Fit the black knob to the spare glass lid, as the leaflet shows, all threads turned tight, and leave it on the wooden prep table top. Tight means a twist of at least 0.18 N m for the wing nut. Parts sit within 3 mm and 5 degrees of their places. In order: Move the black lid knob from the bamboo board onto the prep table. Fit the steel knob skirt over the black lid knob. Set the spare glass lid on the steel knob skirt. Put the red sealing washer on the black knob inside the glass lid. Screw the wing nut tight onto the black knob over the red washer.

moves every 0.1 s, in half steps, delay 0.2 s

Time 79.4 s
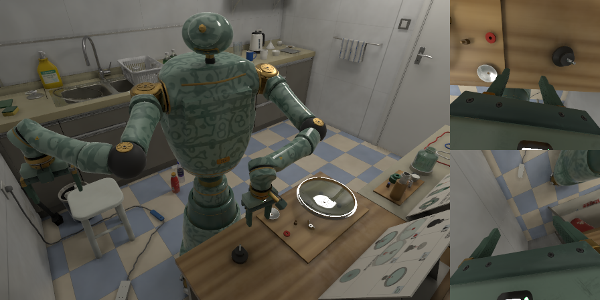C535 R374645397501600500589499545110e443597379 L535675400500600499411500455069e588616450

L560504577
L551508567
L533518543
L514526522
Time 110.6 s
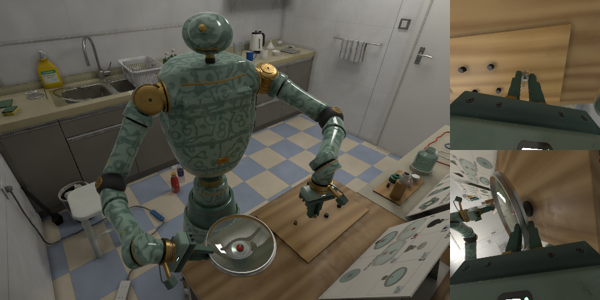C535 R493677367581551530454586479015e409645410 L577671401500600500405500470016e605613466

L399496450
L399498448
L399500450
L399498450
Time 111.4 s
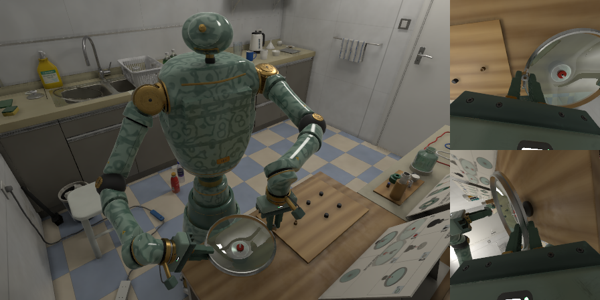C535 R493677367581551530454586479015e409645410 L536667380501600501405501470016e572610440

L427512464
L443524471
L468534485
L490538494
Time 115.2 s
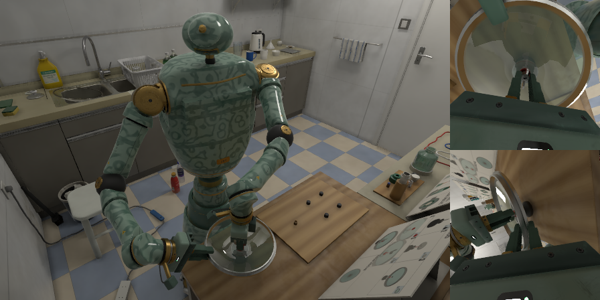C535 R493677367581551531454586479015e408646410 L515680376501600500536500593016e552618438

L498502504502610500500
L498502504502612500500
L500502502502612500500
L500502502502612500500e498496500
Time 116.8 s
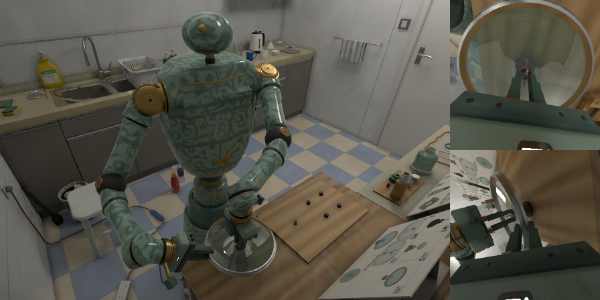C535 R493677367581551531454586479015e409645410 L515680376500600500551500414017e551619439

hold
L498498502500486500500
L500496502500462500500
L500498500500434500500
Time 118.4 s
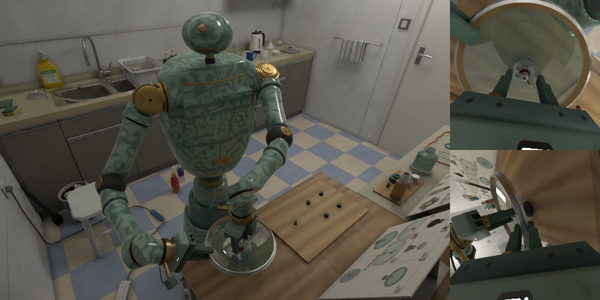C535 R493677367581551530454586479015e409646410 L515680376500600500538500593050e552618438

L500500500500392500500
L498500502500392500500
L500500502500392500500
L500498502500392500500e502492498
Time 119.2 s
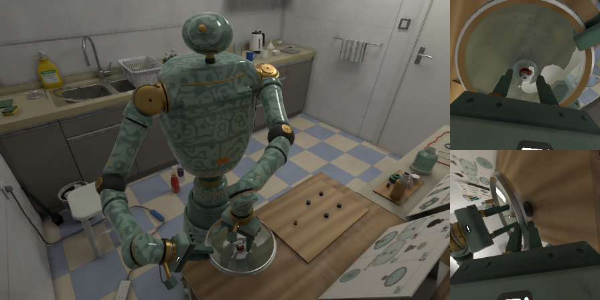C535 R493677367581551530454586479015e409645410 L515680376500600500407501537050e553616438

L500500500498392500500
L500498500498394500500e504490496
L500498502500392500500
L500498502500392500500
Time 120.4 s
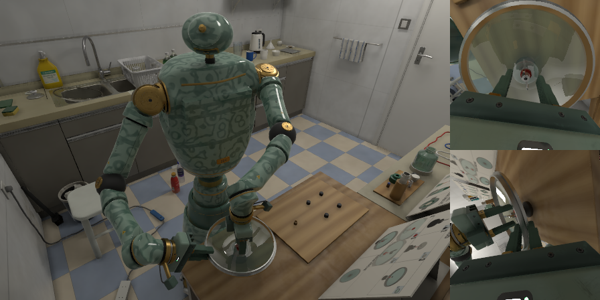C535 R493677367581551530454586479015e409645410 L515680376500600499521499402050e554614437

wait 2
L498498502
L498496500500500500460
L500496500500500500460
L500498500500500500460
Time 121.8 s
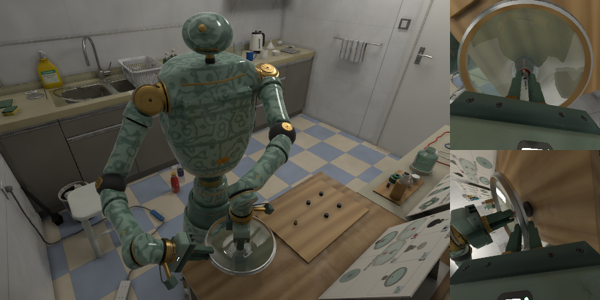C535 R493677367581551530454586479015e409645410 L515680376500600499480499402015e553614437

L500504502502608500500
L500504502502608500500
L500504502502608500500
L500504502502608500500
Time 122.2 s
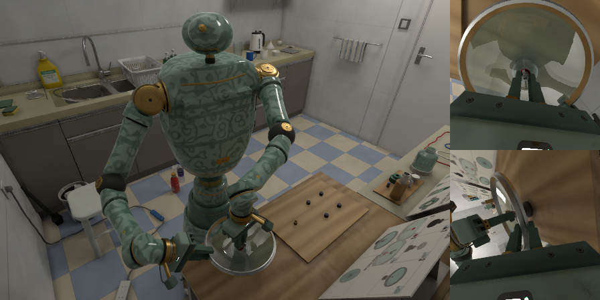C535 R493677367581551530454586479015e409645410 L515680376500600500417500445015e553615437

L500504502502608500500
L500504502502608500500
L500504502502608500500
L500504502502608500500e502500500
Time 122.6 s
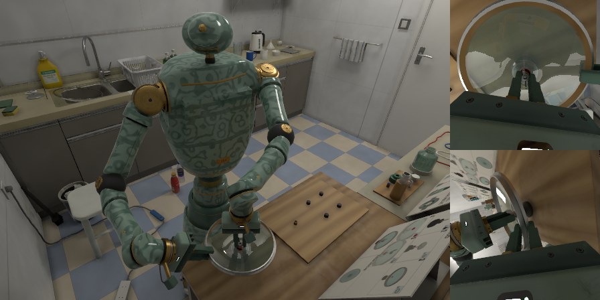C535 R493677367581551530454586479015e409645410 L515680376500600500402500520015e552617438

L500504502500608500500
L500504502502608500500
L500504502502610500500
L500504502502608500500
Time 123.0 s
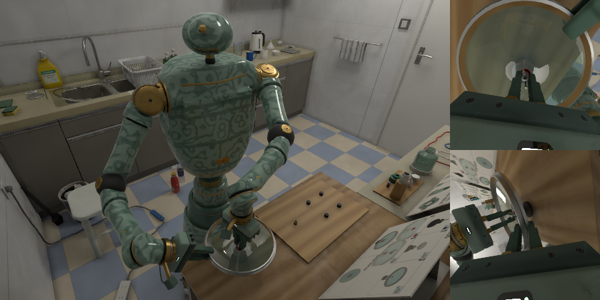C535 R493677367581551530454586479015e408646410 L515680376500600500446500584015e552617438

L500504502502608500500
L500504502502608500500
L500504502502608502500
L500504502502608502500
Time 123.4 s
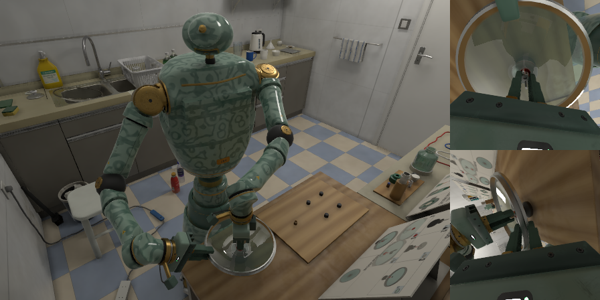C535 R493677367581551530454586479015e408646410 L515680376501600500522500598015e552618438

L500504502502608500500e500500502
L500504502500608500500
L500504502502608500500
L500504502502608500500
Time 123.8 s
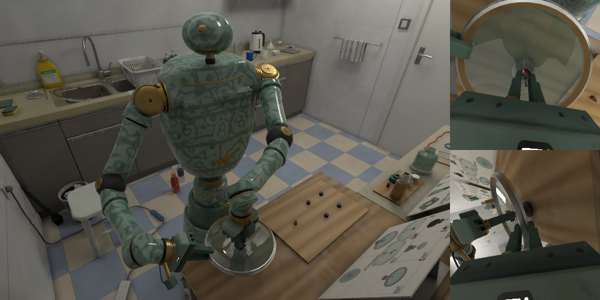C535 R493677367581551530454586479015e408646410 L515680376500600500585500553015e552618438

L500504502502608500500
L500504502502608502500
L500504502502608502500
L500504502502606500500
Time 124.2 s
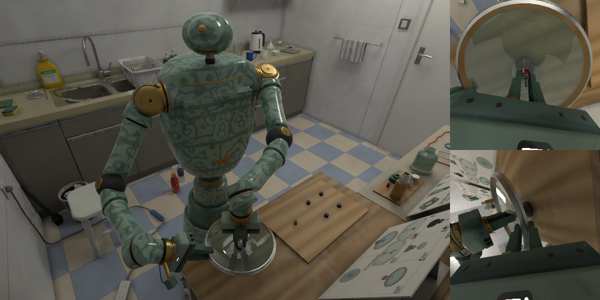C535 R493677367581551530454586479015e408646410 L515680376501600500597499477015e551619438

L500504502500592500500e502498500
L500504502500570500500
L500502502500540500500
hold
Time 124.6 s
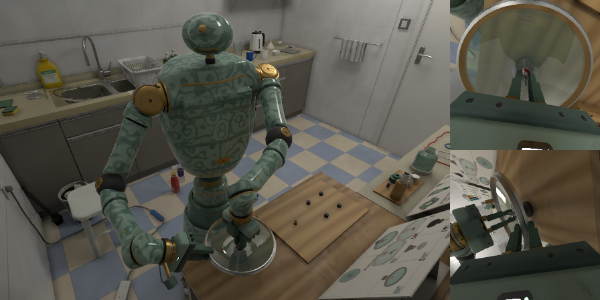C535 R493677367581551530454586479015e408645410 L515680376500600499559499419015e552619438

hold
hold
L500502502502500500535
hold
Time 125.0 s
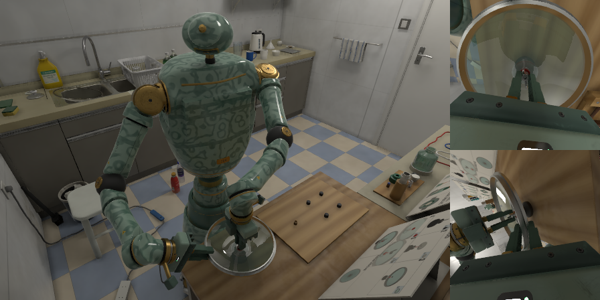C535 R493677367581551530454586479015e408645410 L515680376500600499549499413015e552619438

hold
L500500502
L500500502500484500500
L500500502498460500500
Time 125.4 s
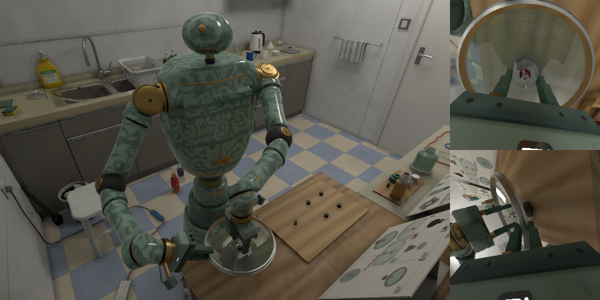C535 R493677367581551530454586479015e408645410 L515680376500600500549500413050e551619438

L500498500498432500500
L500498500500410500500
L500498500500398500500
L500498502498392498500
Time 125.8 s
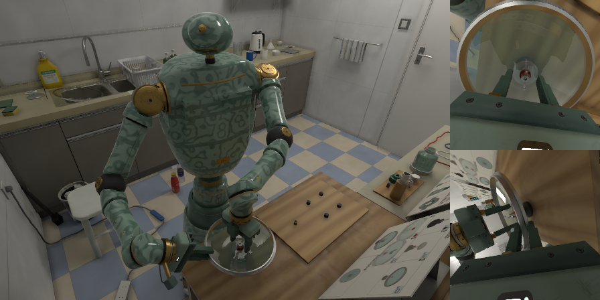C535 R493677367581551530454586479015e408645410 L515680376500600500582500443050e552619439

L502500502498392498500
L502500502500392500500e504494498
L502498500500392500500
L500498500498392500500
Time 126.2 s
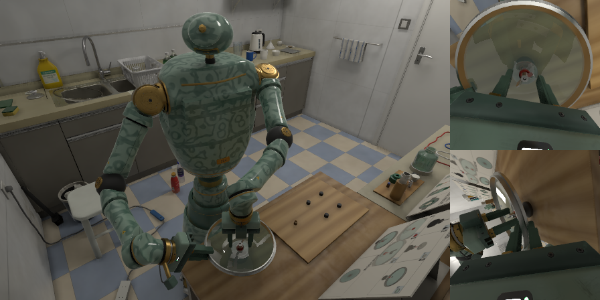C535 R493677367581551530454586479015e408645410 L515680376500600500598500518050e552619438

L498498500498392500500
L500498502500392500500
L500498502500392500500
L500500500500392498500
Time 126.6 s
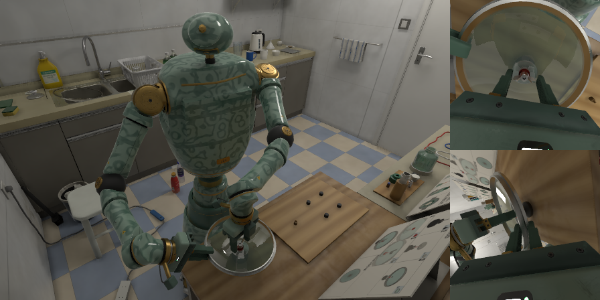C535 R493677367581551530454586479015e408645410 L515680376500600500556500583050e552618438

L500500500500392498500e500492498
L500498500498392500500
L502498502498392500500
L500500502500392500500
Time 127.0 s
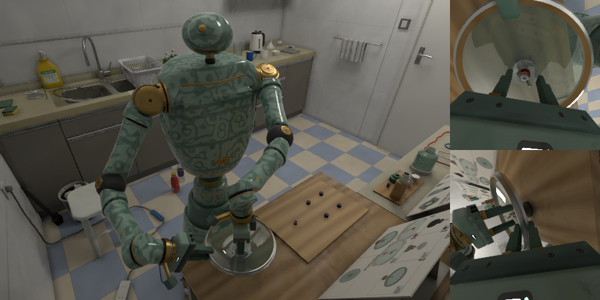C535 R493677367581551530454586479015e408646410 L515680376500600500481500598050e553617438

L498500502500392500500
L498498500498392500500
L500498500498392500500e504490498
L500500502500392500500
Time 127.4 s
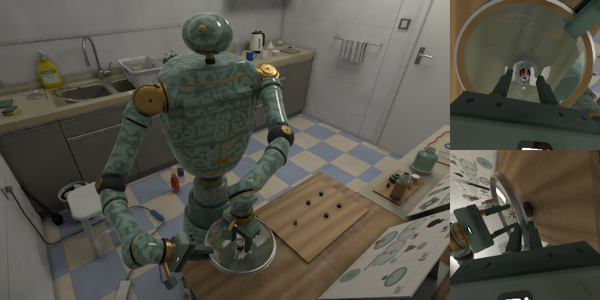C535 R493677367581551530454586479015e408646410 L515680376500600500417500555050e553617438

L500500502500392500500
L500498502500392500500
L500498500498392500500
L500500500498392500500
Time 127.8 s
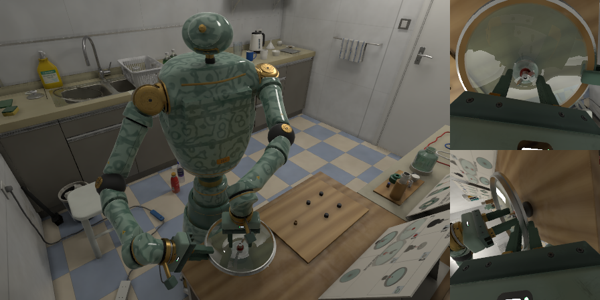C535 R493677367581551530454586479015e408645410 L515680376500600500402500480050e553616437

L500500502500392500500
L500498502500392500500
L500498500498392500500e504488496
L500498500498392500500
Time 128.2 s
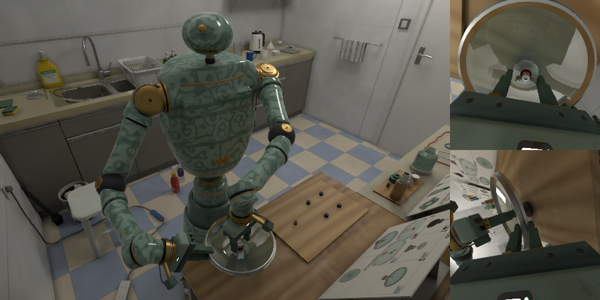C535 R493677367581551530454586479015e408645410 L515680376500600500446500416050e553615437

L500498500500402500500
L500500502500418500500
L500500502500444500500
L500498502500474500500
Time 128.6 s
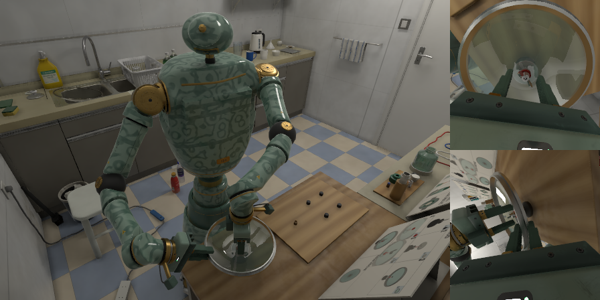C535 R493677367581551530454586479015e408645410 L515680376500600500513500401050e553614437

hold
hold
L500500500
hold
hold
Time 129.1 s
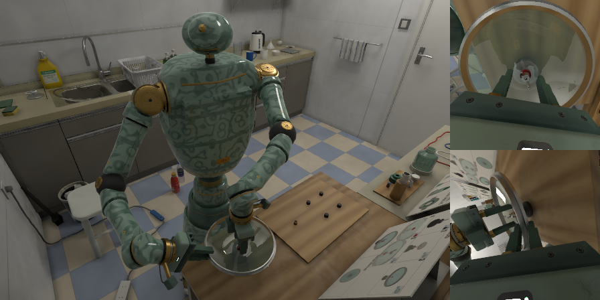C535 R493677367581551530454586479015e408645410 L515680376500600500524500403050e553613437

hold
L500498500500500500460
L500498500500500500460
L500500500500500500471
hold
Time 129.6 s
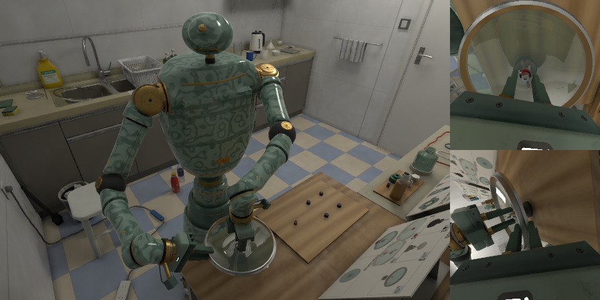C535 R493677367581551530454586479015e408645410 L515680376500600500524500403015e553613437

L500500502500504500500
L500500500500526500500
L500502500500554500500
L500502502500580500500
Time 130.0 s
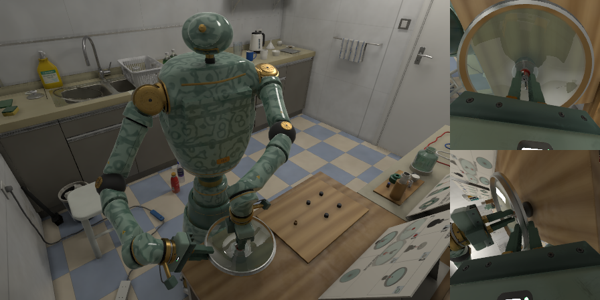C535 R493677367581551530454586479015e409645410 L515680376500600500517500401015e553614437

L500502502500598500500
L500502502502606500500
L500504502502610500500
L500504502502610500500
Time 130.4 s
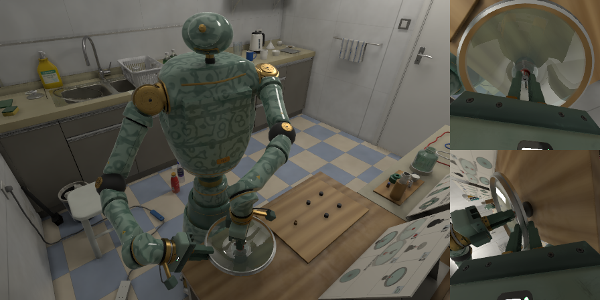C535 R493677367581551531454586479015e409645410 L515680376500600500453500412015e553615437

L500504504502608500500
L500504504502608500500e502500500
L500504504502610500500
L500504504502610500500
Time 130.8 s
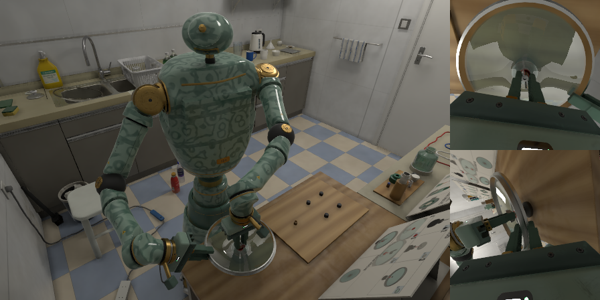C535 R493677367581551531454586479015e409645410 L515680376500600499404500471015e553616437

L502504504502608500500
L502504504502608498500
L502504504502608498500
L502504504502610500500
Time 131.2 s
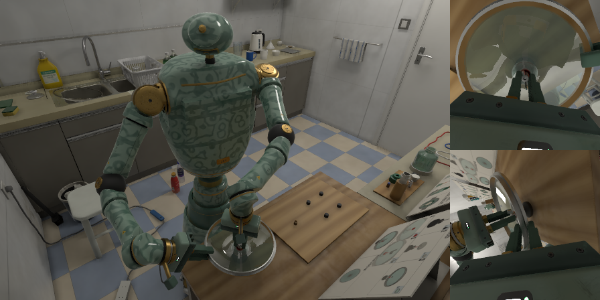C535 R493677367581551530454586479015e408646410 L515680376500600499412500548015e553617438

L502504504502610500500
L502504504502608500500
L504504502502608498500
L504504502502608498500e500498500
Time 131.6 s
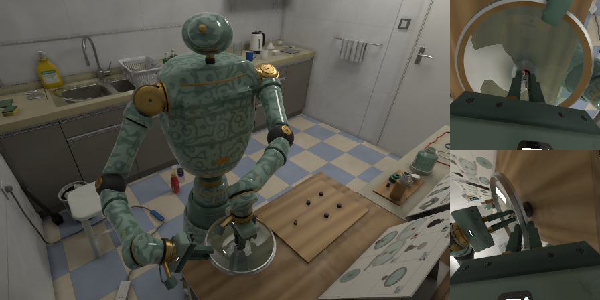C535 R493677367581551531454586479015e408646410 L515680376500600499473500596015e552618438

L504504502502608500500
L504504502502608500500
L502504502500610500500
L502504502500610500500
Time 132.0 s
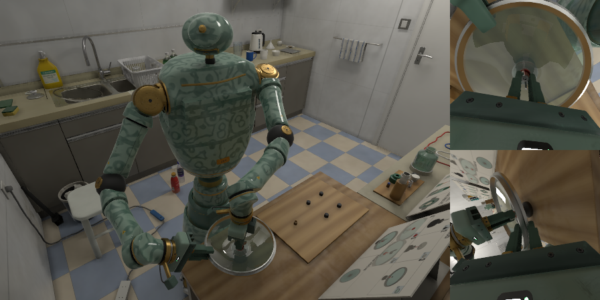C535 R493677367581551530454586479015e408646410 L515680376500600500549500587015e552618438

L502504500502608500500
L502504500502608500500
L502504500500608500500
L502504500500608500500
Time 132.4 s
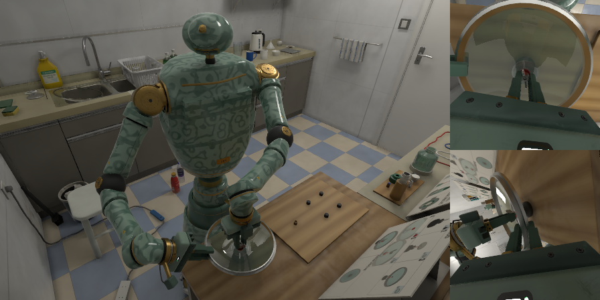C535 R493677367581551530453586479015e408646410 L515680376500600500596500526015e552619438

L500504502500610500500e500498500
L500504502502610500500
L500504502502606500500
L500504502502590500500
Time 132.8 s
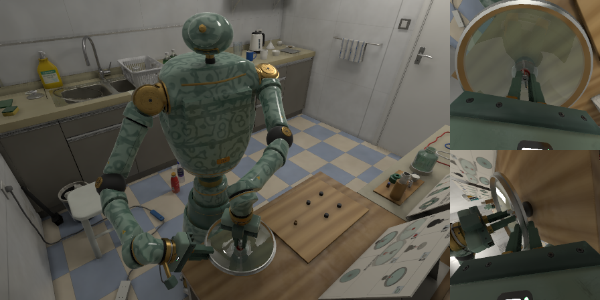C535 R493677367580551530453586479015e409645410 L515680376500600500587500450015e552619439

L500504502502570500500
L498504502500542500500
hold
hold
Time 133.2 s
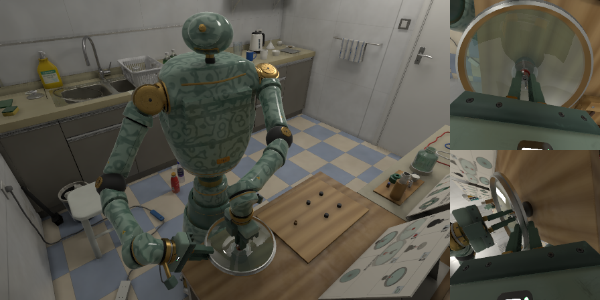C535 R493677367581551530454586479015e409645410 L515680376501600499551499414015e552619439

hold
L498504502502500500535
hold
hold
hold
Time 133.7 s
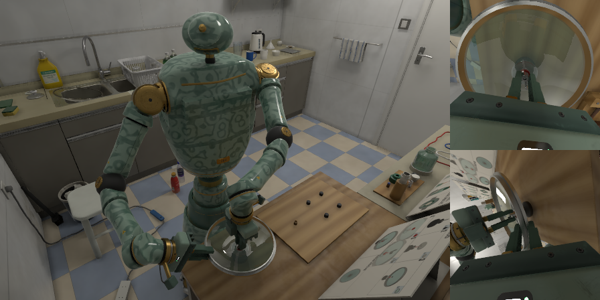C535 R493677367581551530454586479015e409645410 L515680376500600500549500413029e551619439

L502498500498486500500
L500498500498460500500
L500498502500432500500
L500498502500410500500
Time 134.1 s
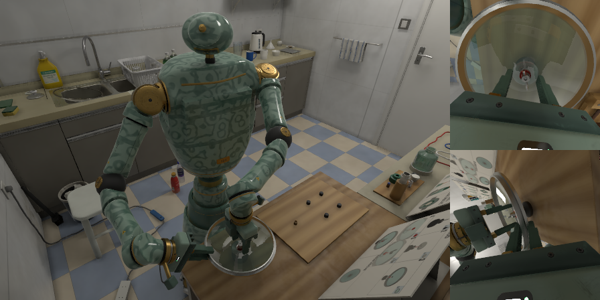C535 R493677367581551530454586479015e409645410 L515681376501600500556499417050e551619439

L500498500498398500500
L500498500498392500500e506494496
L500498502500392500500
L502498500500392500500
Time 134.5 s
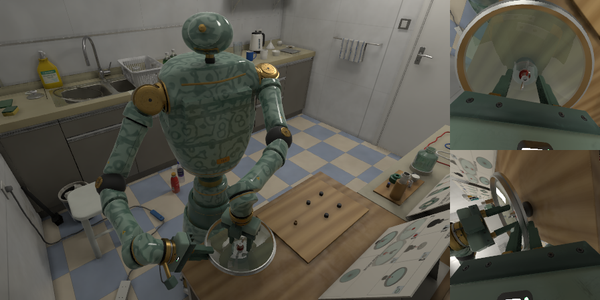C535 R493677367581551531454586479015e409645410 L515681376500600500595500469050e552619439

L500498500498392500500
L500498500498392498500
L500498502500392498500
L500498502500392500500
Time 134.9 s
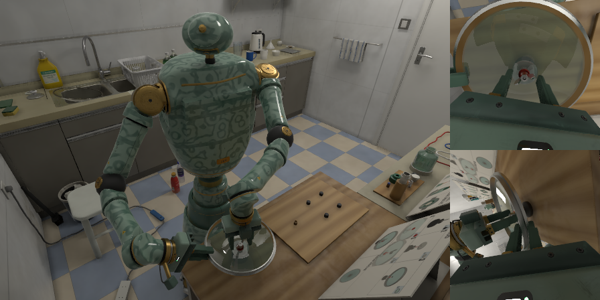C535 R493677367581551531454586479015e408645410 L515680376500600499589500546050e552619438

L500500502498392500500e504494498
L500500500498392500500
L500498500500392500500
L498500502500392500500
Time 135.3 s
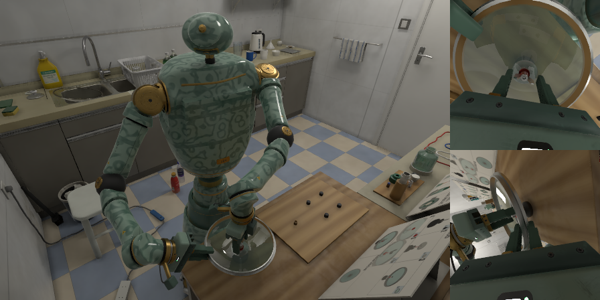C535 R493677367581551530454586479015e409645410 L515680376500600500530500595050e553618438

L500500502500392500500
L500498502500392500500
L500498500498392500500e504492496
L500498500498392500500
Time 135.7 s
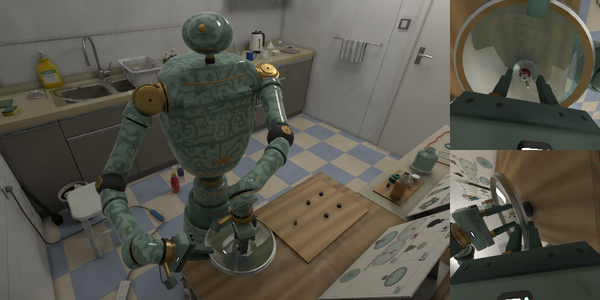C535 R493677367581551530454586479015e409645410 L515680376500600500453500588050e553617438

L500500500500392500500
L500500502500392500500
L500498502500392500500
L500498500498392500500
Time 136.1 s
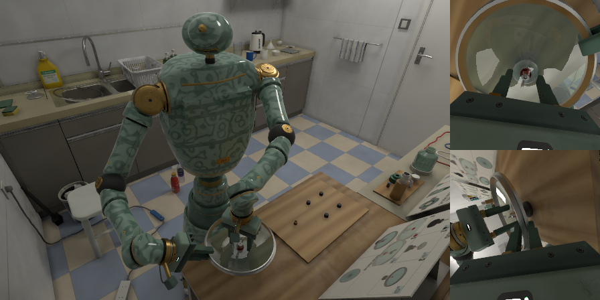C535 R493677367581551530454586479015e408645410 L515680376500600500404500529050e553616438

L500498500498392500500
L500500502500392500500e502490496
L500500502500392500500
L500498500500392500500
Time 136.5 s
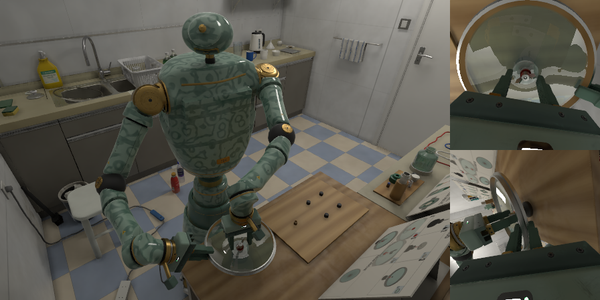C535 R493677367581551530454586479015e408645410 L515680376500600500412500452050e553615437

L500498500498392500500
L500498500498392500500
L500500502500402500500
L500500502500418500500
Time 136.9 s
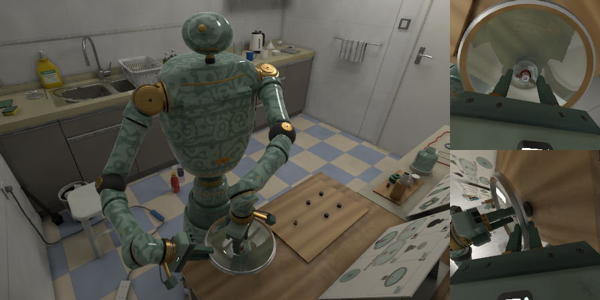C535 R493677367581551531454586479015e409645410 L515680376500600500472500404050e554614437

L498500502500444500500
L500498500500474500500
hold
hold
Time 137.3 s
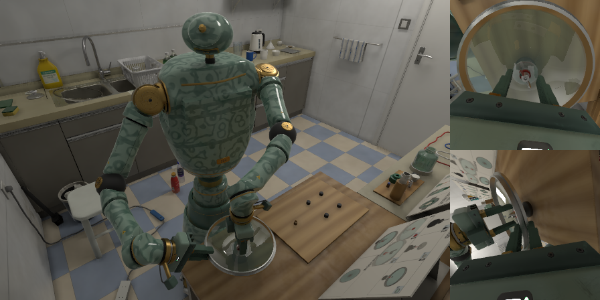C535 R493677367581551531454586479015e409645410 L515680376500600500524500403050e554614437

hold
hold
L498500502500500500460
L498500502500500500460
L500500502500500500461
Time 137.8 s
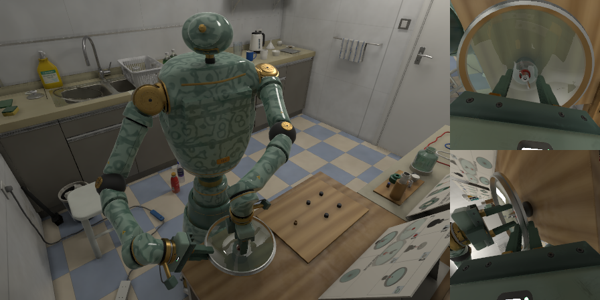C535 R493677367581551531454586479015e409645410 L515680376500600500524500403039e553614437

hold
L500498500500504500500
L500500500500526500500
L500500500500554500500
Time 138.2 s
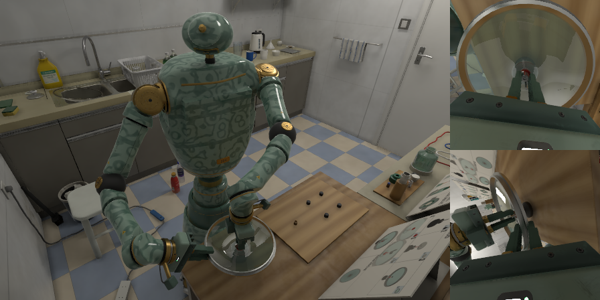C535 R493677367581551530453586479015e409645410 L515680376500600500523500403015e553614437

L500500502500580500500
L500502502500598500500
L500502502502606500500
L500502502502608500500e498500500
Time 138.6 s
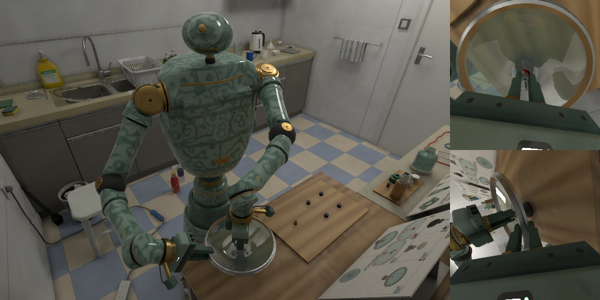C535 R493677367581551531454586479015e409645410 L515680376500600499471499404015e553615437

L500502502502608500500
L500502504502608500500
L500502504502608500500
L500502504502608500500
